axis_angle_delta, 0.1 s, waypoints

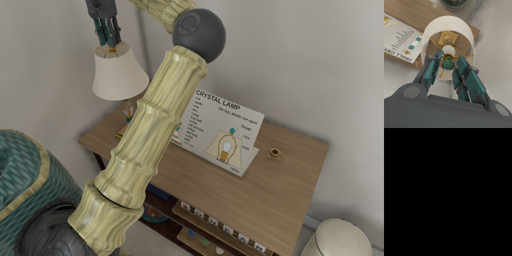R 627 204 493, 0 0 -100, -17 99 0, 33. Base. Camera 30 -544 943, 58 40 -71, 54 -84 -3

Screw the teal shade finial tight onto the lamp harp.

position: -0.1 0.0 -0.4; rotation: -0.65 -0.75 -0.08 0.5
base: 0.0 0.0 0.0
